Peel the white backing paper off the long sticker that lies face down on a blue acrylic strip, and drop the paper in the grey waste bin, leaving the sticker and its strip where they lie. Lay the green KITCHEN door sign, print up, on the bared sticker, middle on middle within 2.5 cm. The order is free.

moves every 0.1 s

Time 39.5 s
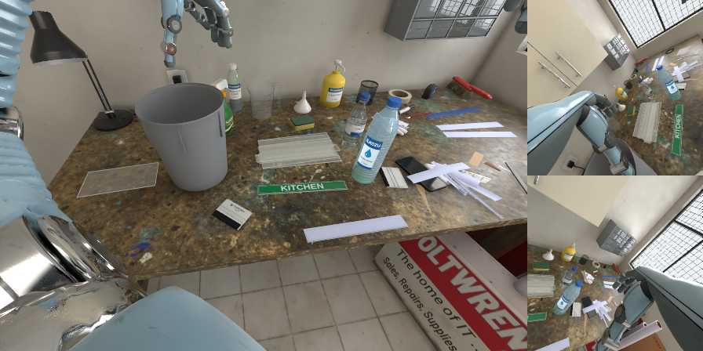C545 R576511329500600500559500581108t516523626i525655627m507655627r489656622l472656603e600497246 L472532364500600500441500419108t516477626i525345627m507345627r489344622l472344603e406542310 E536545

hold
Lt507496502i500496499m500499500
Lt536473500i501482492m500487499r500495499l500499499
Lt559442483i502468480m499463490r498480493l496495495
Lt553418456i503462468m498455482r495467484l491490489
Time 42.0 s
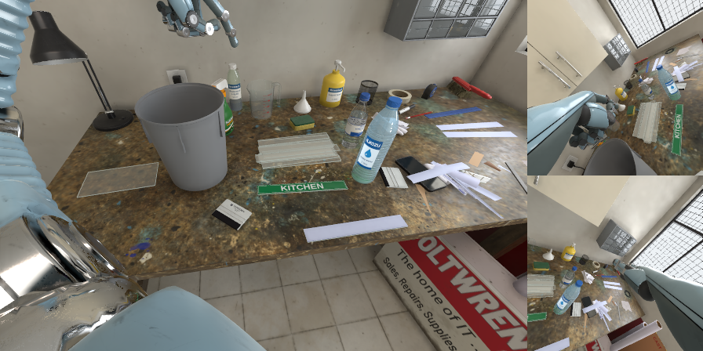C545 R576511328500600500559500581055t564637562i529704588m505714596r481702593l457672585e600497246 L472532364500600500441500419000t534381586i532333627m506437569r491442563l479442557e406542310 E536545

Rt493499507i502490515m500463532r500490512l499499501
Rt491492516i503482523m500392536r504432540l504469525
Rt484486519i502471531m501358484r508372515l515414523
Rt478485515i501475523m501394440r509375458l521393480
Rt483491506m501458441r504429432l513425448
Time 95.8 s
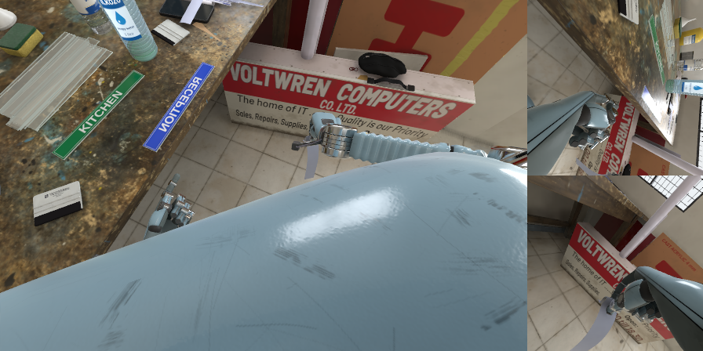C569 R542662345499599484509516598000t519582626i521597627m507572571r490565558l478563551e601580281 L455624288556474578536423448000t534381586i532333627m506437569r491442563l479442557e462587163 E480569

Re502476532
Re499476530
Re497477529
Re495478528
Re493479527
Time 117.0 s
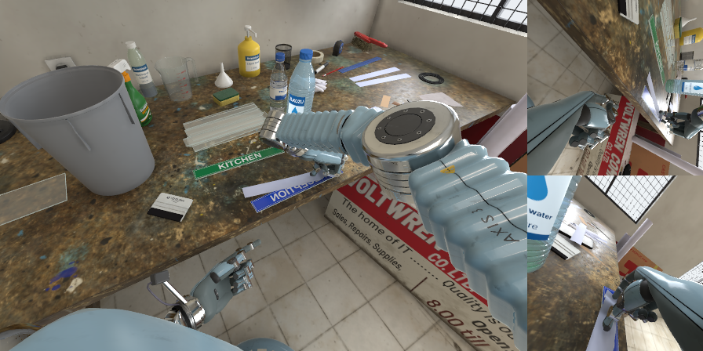C549 R547625364499600500598501521024t517555628i516623628m506568582r490563571l479560563e546546298 L498631299592474528497423437000t534381586i532333627m506437569r491442563l479442557e427593195 E517549

hold
hold
hold
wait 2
R501495500499496503500
R503490500498493507500e525477503
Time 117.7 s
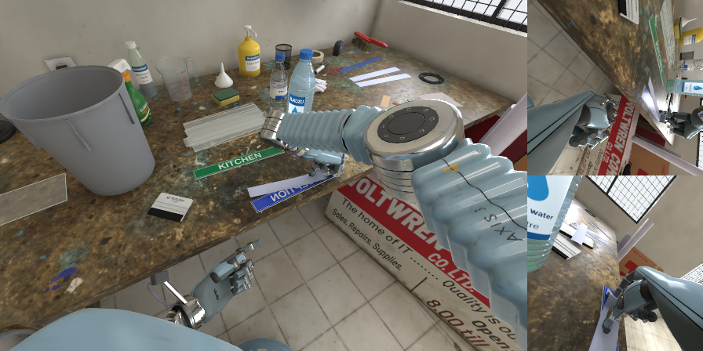C549 R547624364498600499597502523029t517552628i516626627m506568582r490563571l479560563e548545299 L498631299592473528497423437000t534381586i532333627m506437569r491442563l479442557e427593195 E517549

R505487500498492509500
R504488500497492509500
R502490500497493508500
R502492500498494507500
R502493500499496505500
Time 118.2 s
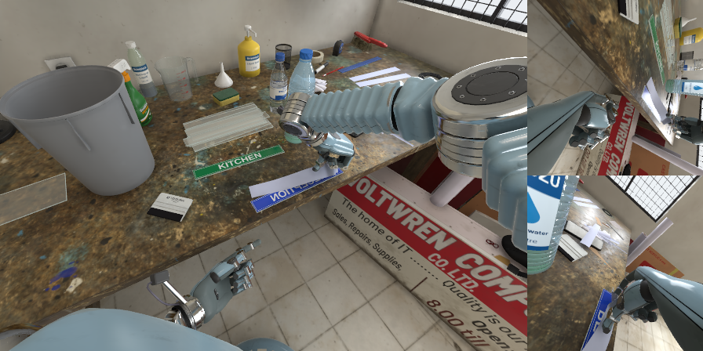C549 R548618364483598493592518536029t517552628i516626627m506568582r490563571l479560563e562534298 L498631299592474528497423437000t534381586i532333627m506437569r491442563l479442557e427593195 E517549

R502495500499497503500
R500497500
hold
hold
hold
hold
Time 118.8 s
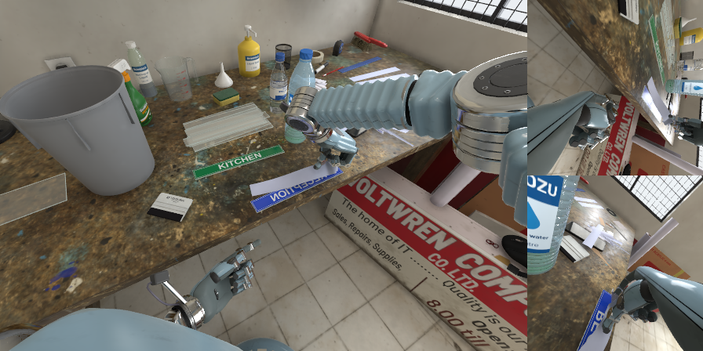C549 R548617364481598492590521538029t517552628i516626627m506568582r490563571l479560563e564533298 L498631299592474528497423437000t534381586i532333627m506437569r491442563l479442557e427593195 E517549

Le492499504
Le479497512
Le472496517
Le474496518
Le479497516
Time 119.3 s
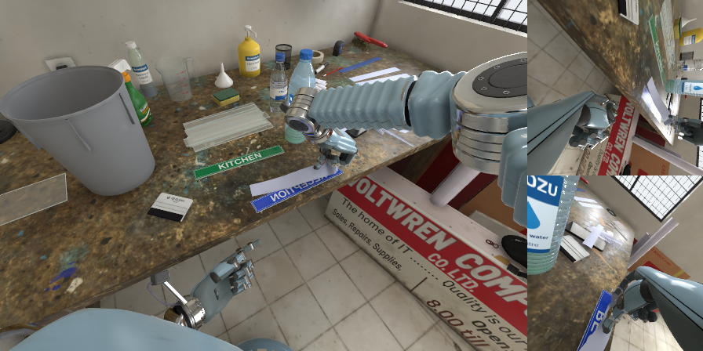C549 R548617364481598492590521538029t517552628i516626627m506568582r490563571l479560563e564533298 L498631299592474528497423437000t534381586i532333627m506437569r491442563l479442557e417592201 E517549

Le483497514
Le486498512
Le488498511
Le490498510
Le491498510
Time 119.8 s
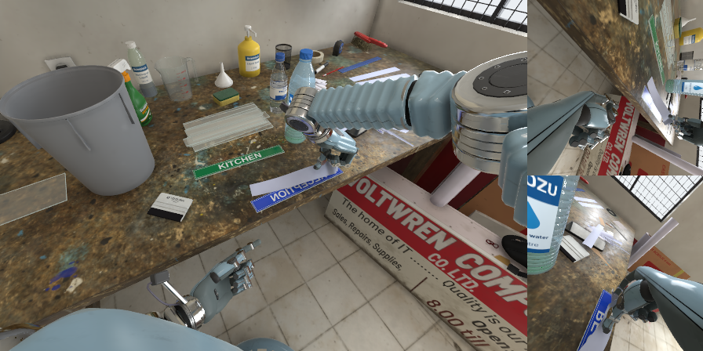C549 R548617364481598492590521538029t517552628i516626627m506568582r490563571l479560563e564533298 L498631299592474528497423437000t534381586i532333627m506437569r491442563l479442557e410591208 E517549

Le491498510
Le491498510
Le492498510
hold
Le495499506
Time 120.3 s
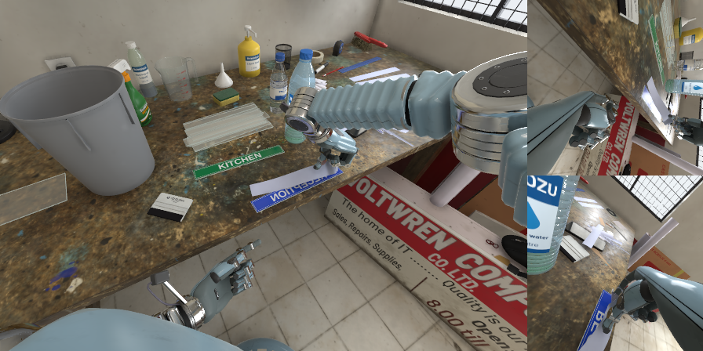C549 R548617364481598492590521538029t517552628i516626627m506568582r490563571l479560563e564533298 L498631299592474528497423437000t534381586i532333627m506437569r491442563l479442557e406590212 E517549

hold
hold
L501499500
hold
R501499499500496500500t500498500i500502500 L503495501
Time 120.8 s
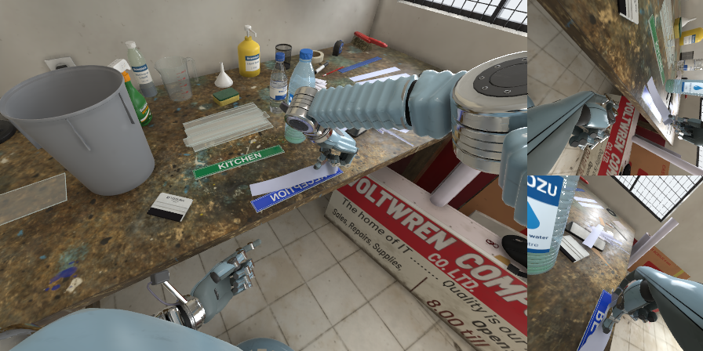C549 R548617364481598492590521539029t517552628i516626627m506568582r490563571l479560563e564533298 L498630300592474528497423437000t534381586i532333627m506437569r491442563l479442557e405589213 E517549

R501498497500490500500 L507487504501500502500e501502503
R501496495500485501500t500497500i500503500 L510482505501500503500e503504504
R502496494500484501500 L512481506501500503500e505507505
R502496495500484500500t499496500i500503500 L512482506501500503500e507509505
R502496495500484500500 L513482507502500504500e510511504
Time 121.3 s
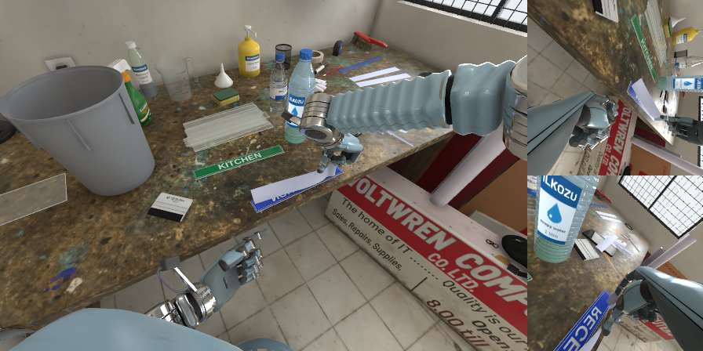C549 R549615361484598487575521562035t516548628i516630627m506568582r490563571l479560563e573527295 L503621303594478528502424435000t534381586i532333627m506437569r491442563l479442557e406592216 E517549

R502496495500484500500t500496500i500503500 L513482508502500503500e514513503
R503496495500484500500t500497500 L515483508501500503500e518515503
R503496495499484500500t500497500i500504500 L516486509e522517502
R504496495500484501500 L516487509500499501500e528518501
R504496495500484501500t500497499i500503500 L517489510499498501500e530518502
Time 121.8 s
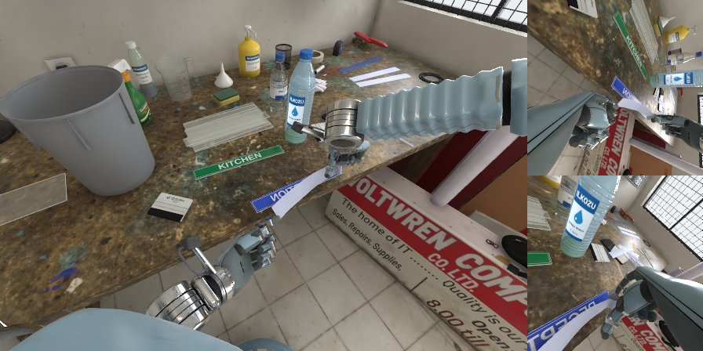C549 R550613358488598483555521581041t516544628i516634627m506568582r490563571l479560563e583522290 L511614307594482528505425434000t534381586i532333627m506437569r491442563l479442557e417601217 E517549

R505495495500484500500i500502500 L518490510498497500500e529517507
R505496496500484500500t500496499i500503500 L518492511
R505497496500484500500 L519494511499498500500
R505496496500484500500t500495500i500503500 L519495511499498501500
R506495496500485500500 L519496511498498501500
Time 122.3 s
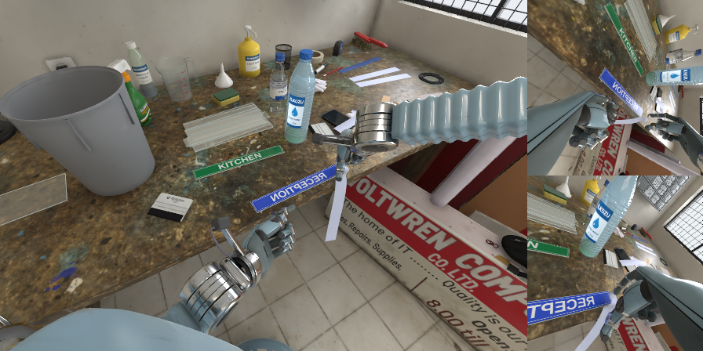C549 R553611356495598480526521594048t516539627i516639628m506568582r490563571l479560563e593519284 L522610314593484533509423437000t534381586i532333627m506437569r491442563l479442557e433610222 E517549

R506496497500485500500t500496500i500503500e514494488 L519497511498498500500
R506498497501484500500e513494488 L519497512499497500500e525510516
R506499496502484500500t500497499i500504500e513496488 L519498512499498501500e519509522
R507500496503484501500e514499487 L519499512498498501500e515507526
R507501497503484501500t500497499i500504500 L519499512498498500500e513505527
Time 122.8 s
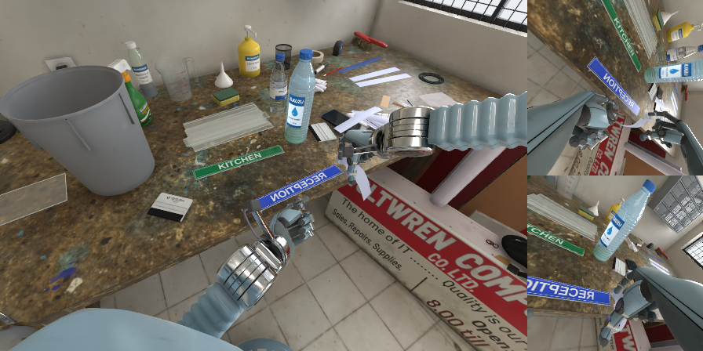C549 R557610354500599483496517598054t516535627i516643628m506568582r490563571l479560563e600517277 L533609321592485537512421440000t534381586i532333627m506437569r491442563l479442557e445615233 E517549

R507501498504484500500i500502500 L519499512499497500500e515504524
R508501498504484500500t500496502i500503500 L519500512499497500500
R508502498504484501500t500496502 L518500512499497500500e522503514
R508502499503485502500t500499500i500503500 L518500512499497500500e520502515
R508502500503485502500t500497498 L518501512499497500500e521500513
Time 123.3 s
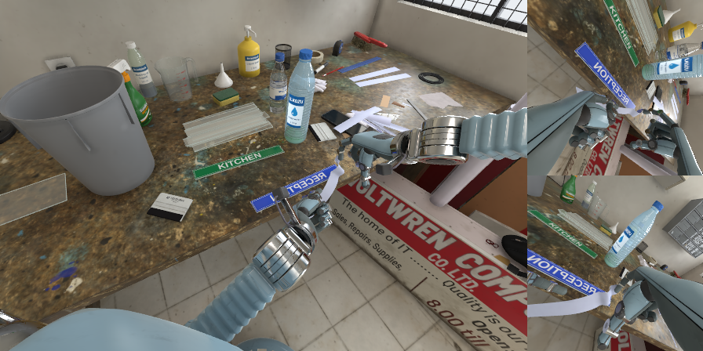C549 R561611354503599490466510593060t516531628i516647628m506568582r490563571l479560563e604516273 L543609328589486542515420442000t534381586i532333627m506437569r491442563l479442557e455616243 E517549

R508501501504484502500t500495498i500503500 L518501512499496500500e521499514
R508501501504484502500 L518501512499496500500e520499516
R508501502503484502500i500503500 L519501512499497500500e518498517
R508501502503484502500 L518501513499497499500e515497521
R508501503503484502500t500496499i500503500e494507508 L516501512499497499500e511496524
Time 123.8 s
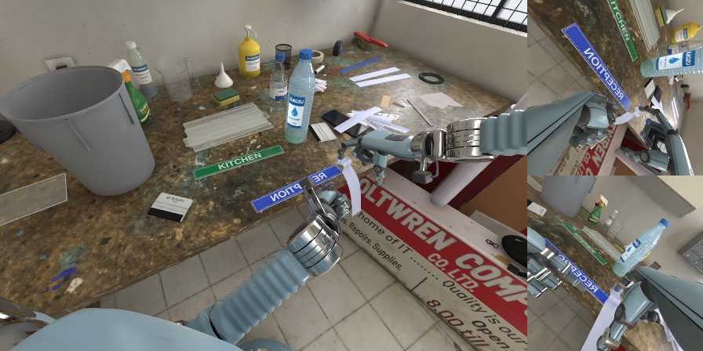C549 R566612355501600497441503581066t516527627i516651628m507568582r490563571l479560563e600513277 L552610334587486548518419444000t534381586i532333627m506437569r491442563l479442557e465615252 E517549

R508502503503484502500e498514506 L514501510499497500500e508496524
R508503503502484503500t500496500i500503500e500519506 L511501507e507496519
R507503504502484503500t500498500e500523506 L508500505499499500500e507497511
R505502503502488502500e500520505 L505500503
R503501501
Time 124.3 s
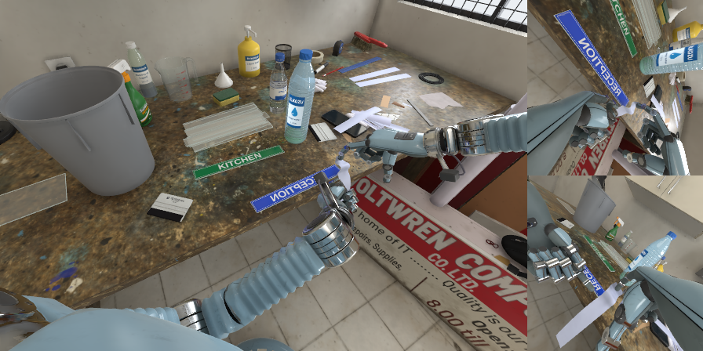C549 R570614357497600502420496560072t516523627i516655628m506568582r490563571l479560563e599523280 L558611339585486551520418446000t534381586i532333627m506437569r491442563l479442557e469614260 E517549

L500499500
R499499500
hold
R500499500500500500500
hold
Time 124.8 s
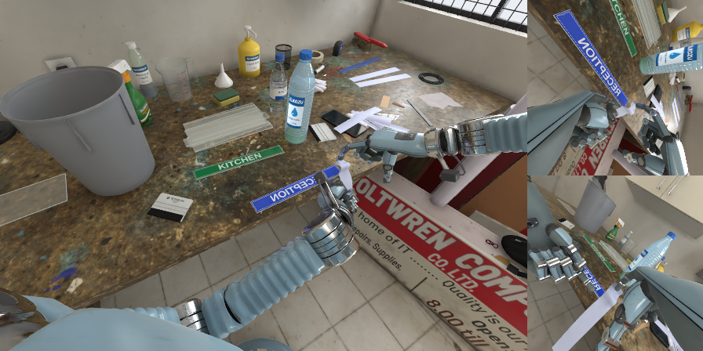C549 R570614357497600502420496560072t516523627i516655628m506568582r490563571l479560563e599523280 L558611339585486551520418446000t534381586i532333627m506437569r491442563l479442557e469614260 E517549

hold
hold
hold
hold
hold
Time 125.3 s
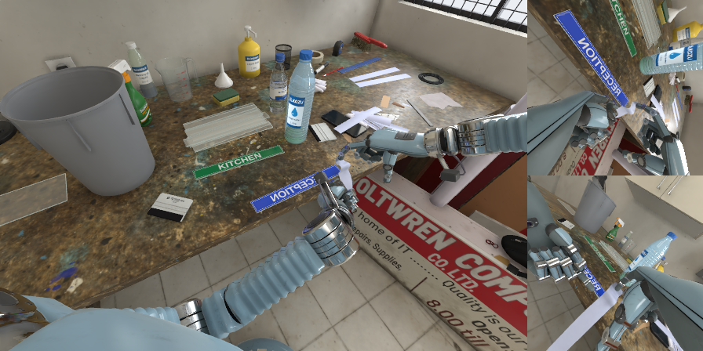C549 R570614357497600502420496560072t516523627i516655628m506568582r490563571l479560563e599523280 L558611339585486551520418446000t534381586i532333627m506437569r491442563l479442557e469614260 E517549

hold
hold
hold
hold
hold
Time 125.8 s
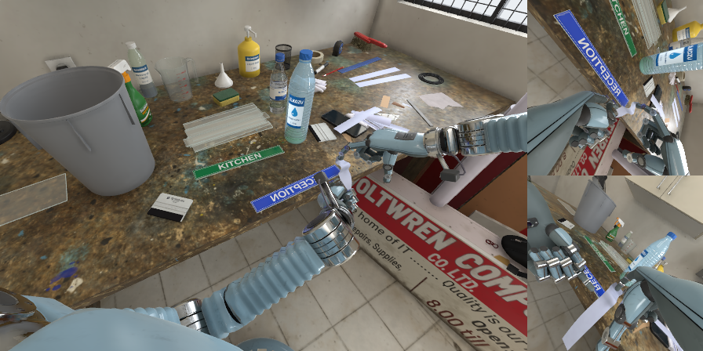C549 R570614357497600502420496560072t516523627i516655628m506568582r490563571l479560563e599523280 L558611339585486551520418446000t534381586i532333627m506437569r491442563l479442557e469614260 E517549

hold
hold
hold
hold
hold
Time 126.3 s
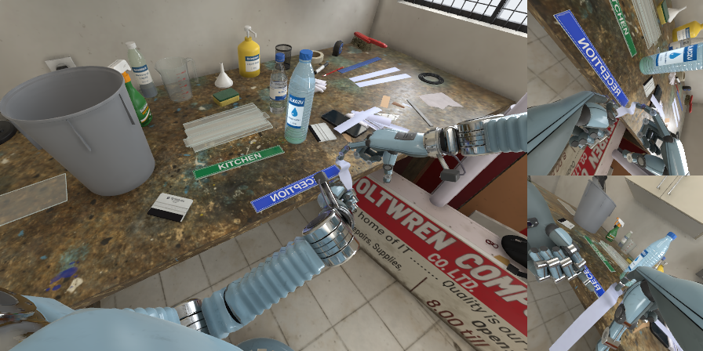C549 R570614357497600502420496560072t516523627i516655628m506568582r490563571l479560563e599523280 L558611339585486551520418446000t534381586i532333627m506437569r491442563l479442557e469614260 E517549

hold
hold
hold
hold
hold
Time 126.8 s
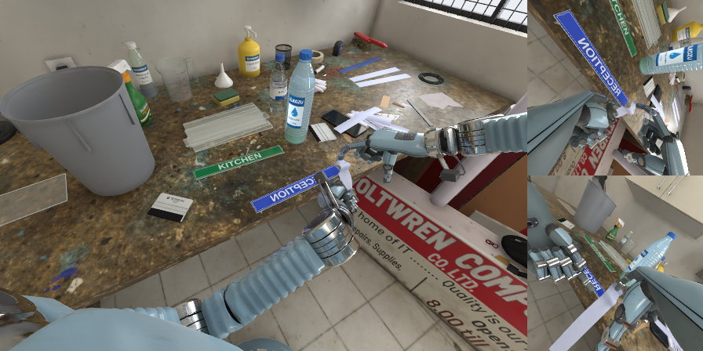C549 R570614357497600502420496560072t516523627i516655628m506568582r490563571l479560563e599523280 L558611339585486551520418446000t534381586i532333627m506437569r491442563l479442557e469614260 E517549

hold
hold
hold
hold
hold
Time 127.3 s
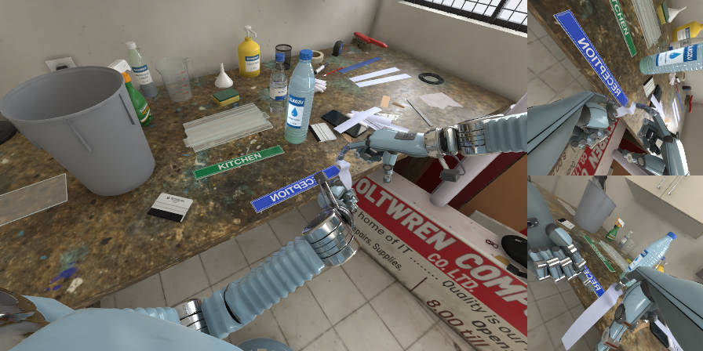C549 R570614357497600502420496560072t516523627i516655628m506568582r490563571l479560563e599523280 L558611339585486551520418446000t534381586i532333627m506437569r491442563l479442557e469614260 E517549

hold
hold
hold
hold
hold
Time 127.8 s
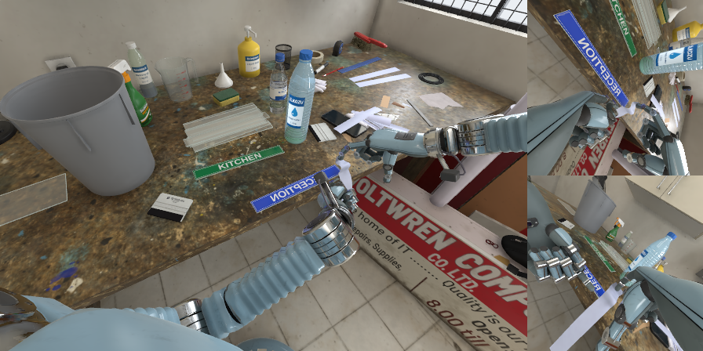C549 R570614357497600502420496560072t516523627i516655628m506568582r490563571l479560563e599523280 L558611339585486551520418446000t534381586i532333627m506437569r491442563l479442557e469614260 E517549

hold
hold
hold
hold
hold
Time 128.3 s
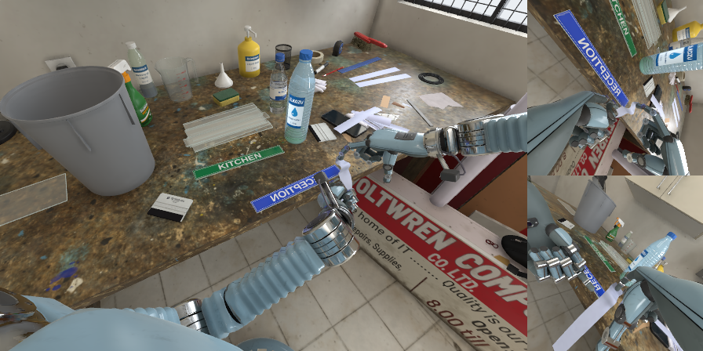C549 R570614357497600502420496560072t516523627i516655628m506568582r490563571l479560563e599523280 L558611339585486551520418446000t534381586i532333627m506437569r491442563l479442557e469614260 E517549

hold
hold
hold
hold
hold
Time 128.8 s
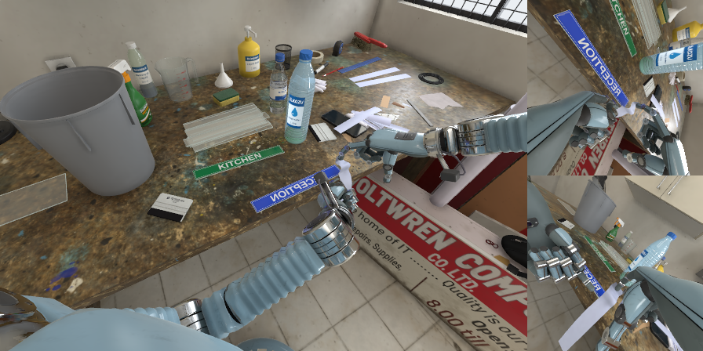C549 R570614357497600502420496560072t516523627i516655628m506568582r490563571l479560563e599523280 L558611339585486551520418446000t534381586i532333627m506437569r491442563l479442557e469614260 E517549

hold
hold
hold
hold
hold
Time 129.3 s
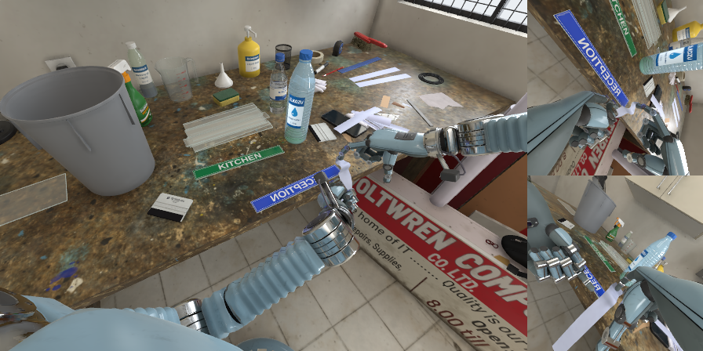C549 R570614357497600502420496560072t516523627i516655628m506568582r490563571l479560563e599523280 L558611339585486551520418446000t534381586i532333627m506437569r491442563l479442557e469614260 E517549

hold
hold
R491500506 L489496503500499500500
R483500512e493506506 L478493507500498500500
R479499514e494508506 L473492509500498500500
R479499513e493506506 L473492509500498500500
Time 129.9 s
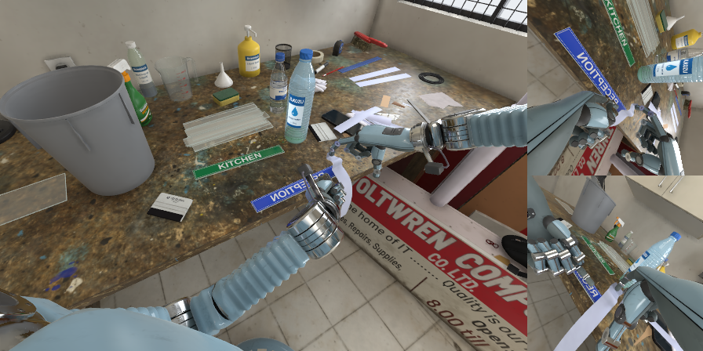C549 R563613362497600502420497560072t516523627i516655628m506568582r490563571l479560563e597525282 L549608342584487553521418446000t534381586i532333627m506437569r491442563l479442557e465614260 E517549

R480499512e490504508 L475493508
R479500511e488504510 L474494509500499500500
R478499511e488502509 L473494510501499500500
R477500509 L474496510
R477500508 L474498511e479499505
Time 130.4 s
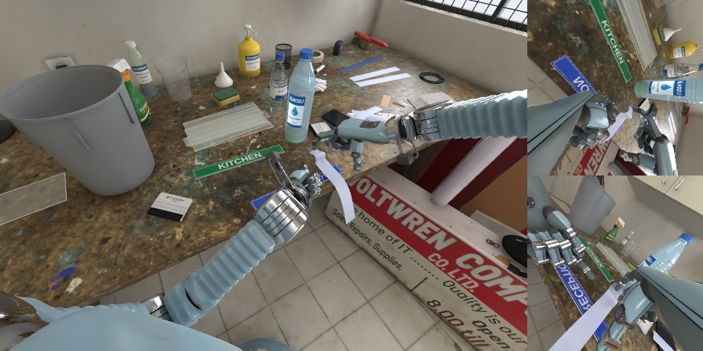C549 R551613368497600502420497560072t516523627i516655628m506568582r490563571l479560563e590526287 L535605347583487554522418446000t534381586i532333627m506437569r491442563l479442557e455614262 E517549

R477500507 L474498511
R476501505 L474499510e483498497
R476501504 L474500510e489500492
R476501502 L474499510e488500494
R476502501 L473499510e489500494
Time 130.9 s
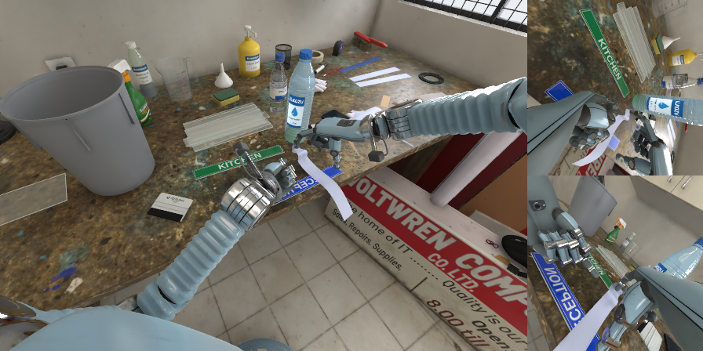C549 R539614370497600502420497560072t516523627i516655628m506568582r490563571l479560563e584527291 L522605352583487554522418446000t534381586i532333627m506437569r491442563l479442557e446614261 E517549

R476502500 L473500511e492500492
R476501499 L474500511e495501492
R477502497 L474499510e495501493
R477503497 L474499510
R479502497 L478499509
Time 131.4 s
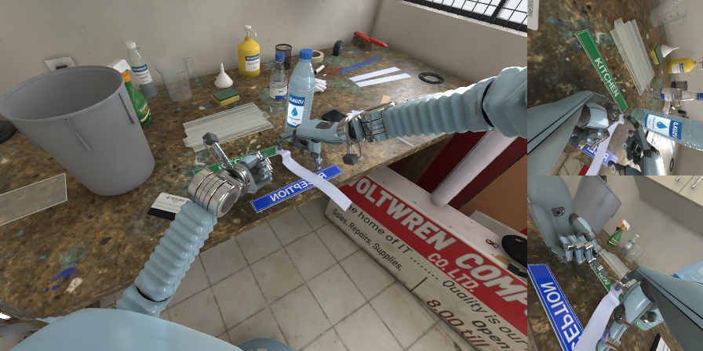C549 R525615369497600502420497560072t516523627i516655628m506568582r490563571l479560563e579527293 L506604359583487554522418446000t534381586i532333627m506437569r491442563l479442557e441614258 E517549

R483501497 L482499507
R488501498 L486499505
R492501498 L491500503
R496501499 L495500502
hold
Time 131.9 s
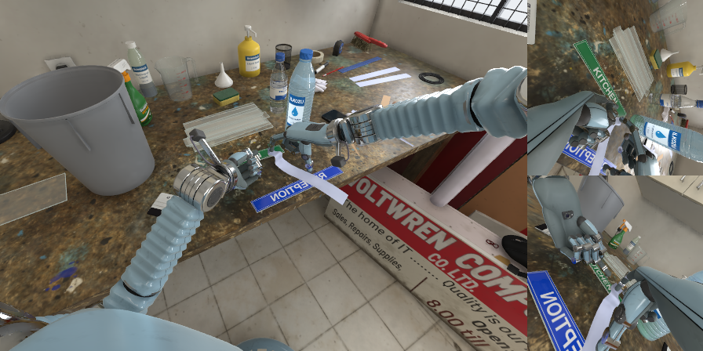C549 R520616368497600502420496560072t516523627i516655628m506568582r490563571l479560563e577527294 L500604361583486554522418446000t534381586i532333627m506437569r491442563l479442557e437612259 E517549

hold
hold
R500495499 L503501496
R500490499 L507502493
R501486500 L517501492
R500486500 L525501493e518504500
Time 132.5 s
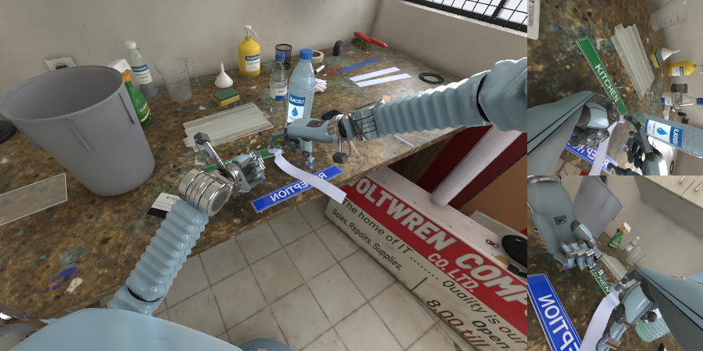C549 R521612369497600502420496560072t516523627i516655628m506568582r490563571l479560563e578524293 L504605359583486554522419446000t534381586i532333627m506437569r491442563l479442557e440613257 E517549

R500488500 L522501498e515502504
R500491500 L513500505
R500495499 L510500510
L511500511
L511500510
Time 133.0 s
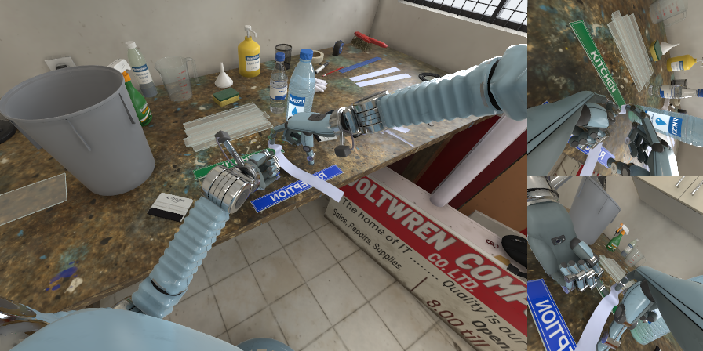C549 R521609368497600502420496560072t516523627i516655628m506568582r490563571l479560563e578521293 L513605361583486554522419446000t534381586i532333627m506437569r491442563l479442557e447614261 E517549

L508500507
L505500505
L502500503
L501499501
hold
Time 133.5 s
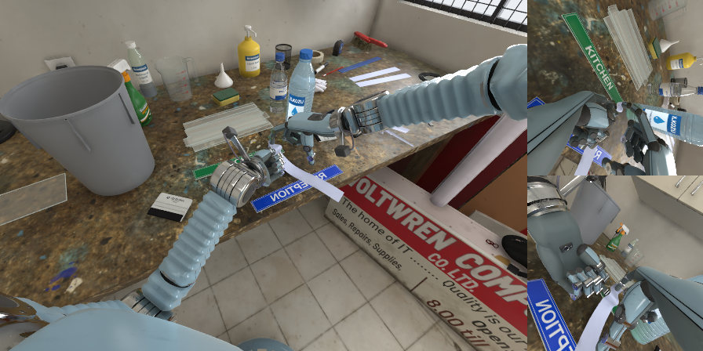C549 R521609368497600502420496560072t516523627i516655628m506568582r490563571l479560563e577521293 L515605364583486554522418446000t534381586i532333627m506437569r491442563l479442557e449614264 E517549

hold
L500500500
hold
L500498500
L500494499
L500490499
L500490499
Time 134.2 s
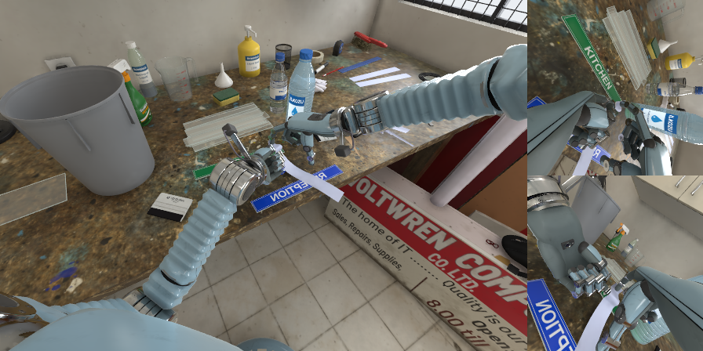C549 R521609368497600502420496560072t516523627i516655628m506568582r490563571l479560563e577521293 L515603364583486554522419446000t534381586i532333627m506437569r491442563l479442557e450613265 E517549

L500491500e499498506
L500492500
L499495501
R500500500 L499496501
L499497501
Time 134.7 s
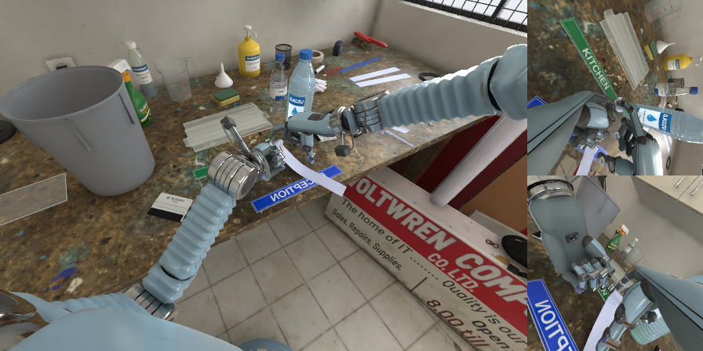C549 R520608369497600502420496560073t516523627i516656627m506568582r490563571l479560563e577521293 L515600364583487554522418447000t534381586i531332626m506437569r491442563l479442557e449613267 E517549

Li501501501
hold
Ri501498501 Li501502501
Li502502501
Ri501497501 Li502502501
Li502502501
hold
Li502502501
Ri501497502
Ri501496502
hold
hold
Li503502501
hold
hold
Ri500495502
hold
hold
Ri501495502 Li502501501
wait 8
Ri501495503
hold
hold
hold
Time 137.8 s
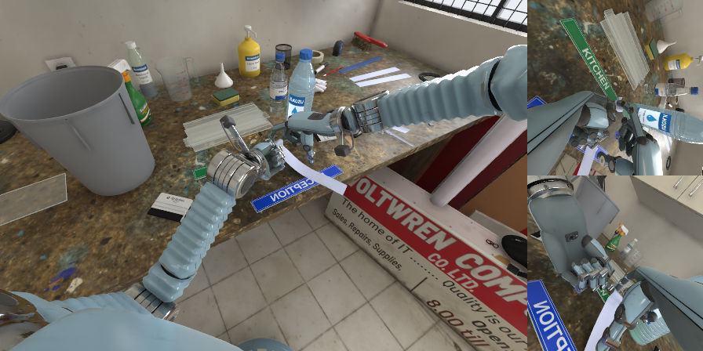C549 R520608369496600503420495560073t516523627i516655628m506568582r490563571l479560563e578521293 L515600364583487554521418447000t534381586i532333627m506437569r491442563l479442557e450613267 E517549

hold
Ri501495502 Li503502500
hold
hold
hold
Ri501495501
hold
Li503501501
hold
Li503500501
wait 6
Ri500496503 Li503501500
hold
hold
Ri501495502
Li502502500
L499499500
Ri501495502 L498499501
L498500501i502501501
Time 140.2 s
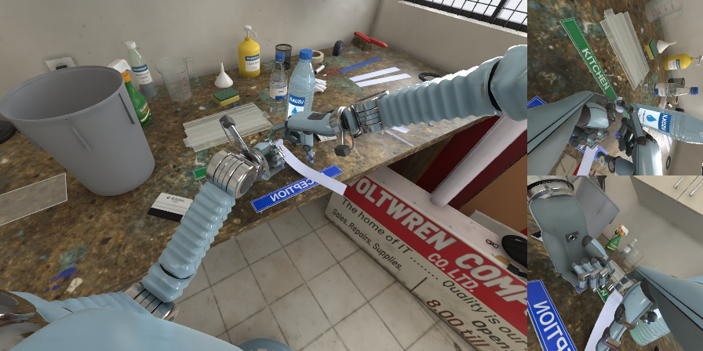C549 R520608369496600503420495560073t516523627i516656628m506568582r490563571l479560563e578521293 L515599365583486554521418447000t534381586i532334627m506437569r491442563l479442557e449613267 E517549

L498500502
L497500502
L497500502i503500500
Ri500493502
L498500501i504499500
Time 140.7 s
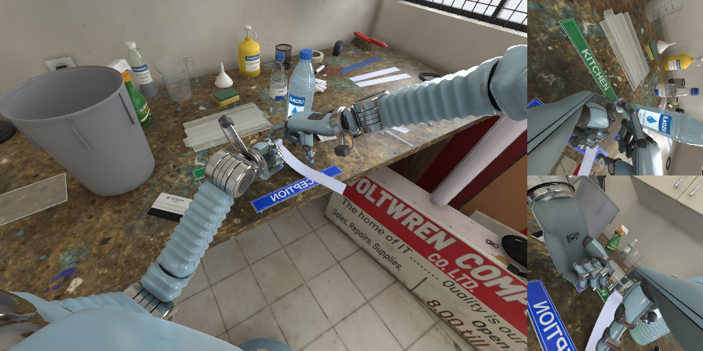C549 R520608369496600503420496560073t516523627i516656627m506568582r490563571l479560563e578521293 L514600365583486554521418447000t534381586i531334628m506437569r491442563l479442557e449613267 E517549

hold
Ri501494502 L498499501i503499500
hold
Li503501500
Ri501496502 L500499500
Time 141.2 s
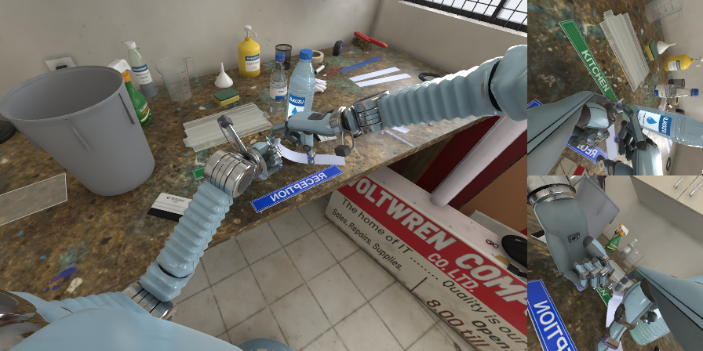C549 R520608369496600503420495560071t516523627i516653628m507568582r490563571l479560563e578521293 L514600365583487554521418447000t534381586i533331626m506437569r491442563l479442557e449613267 E517549

Li502503501
Ri500497502 Li502504502
Ri500498502 Li501504502
Ri500498501 Li501505503
Ri500499501 L500497500
Ri500499500 L500496500
L501496500i500506503
Ri500499500 L502496500i500506504
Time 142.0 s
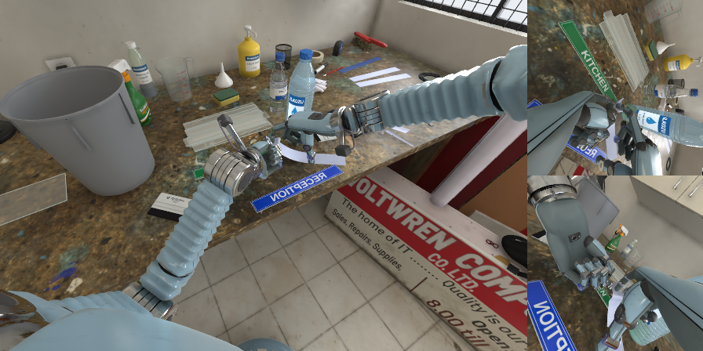C549 R520608369496600503420495560072t516523627i516654628m506568582r490563571l479560563e578521292 L514599366583487554522418447000t534381586i533331625m506437569r491442563l479442557e449612268 E517549

L503496500i500507504
L504496500i500508505
Ri500500501 L504496500
L504496500i500510506
Ri501501501
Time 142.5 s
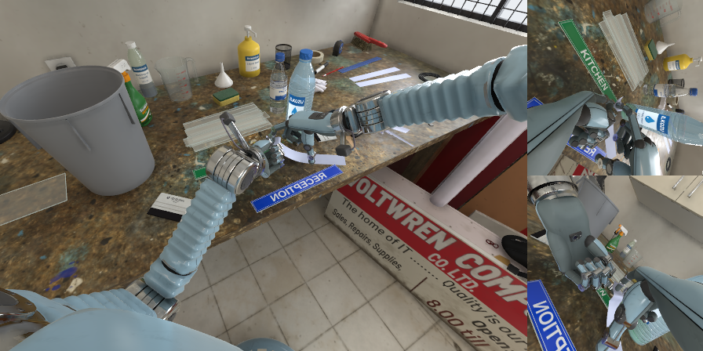C549 R521608369496600503421495560072t516523627i515655627m506568582r490563571l479560563e578521292 L515599366583487555522418447000t534381586i531330625m506437569r491442563l479442557e450612269 E517549

Li501511506
hold
Li502509505
Ri501495502 Li503503502
L499501500i503499500
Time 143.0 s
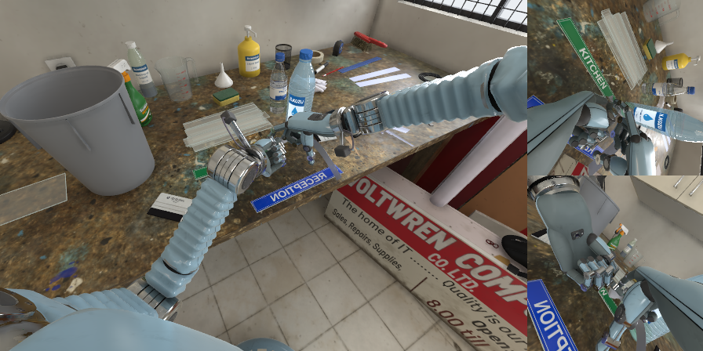C549 R520609369496600502421496561074t516523627i516658627m506568582r490563571l479560563e578521293 L516597366583486554521418447000t534381586i531342632m506437569r491442563l479442557e451612269 E517549

Ri501495502 Li503497498
Ri501495502 Li503495497
Ri501494502 Li503494497
Li503493496
Ri501493502 Li503493496
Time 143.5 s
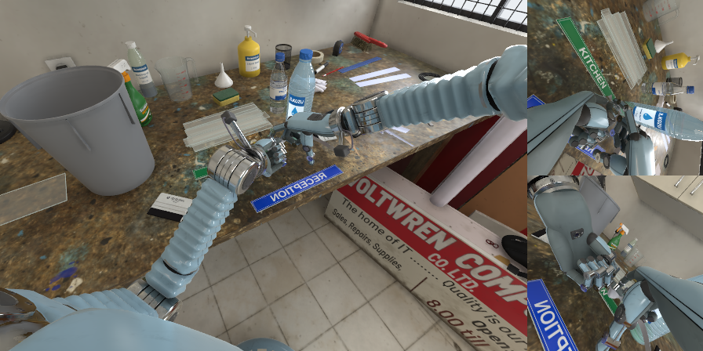C549 R520609369497600502420496561074t516523627i516657627m506568582r490563571l479560563e577521293 L516597365583486554521418446000t534381586i532338630m506437569r491442563l479442557e451612269 E517549

Li503493496
Li503493495
Li503493495
Ri501493503 Li503493495
Ri501492503 Li503492495
